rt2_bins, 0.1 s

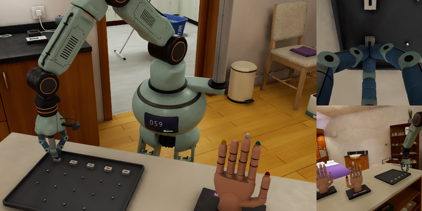R 442 -264 39, 0 0 -100, 87 -50 0, 1, tips 0 -8 146, 8 5 146, -6 3 146. Base. Camera 1192 267 684, -85 -21 -48, -25 97 1

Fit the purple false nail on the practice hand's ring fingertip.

0 128 129 136 128 128 128 255 128 128 128 128 128 128 128 128 129 128 128 128
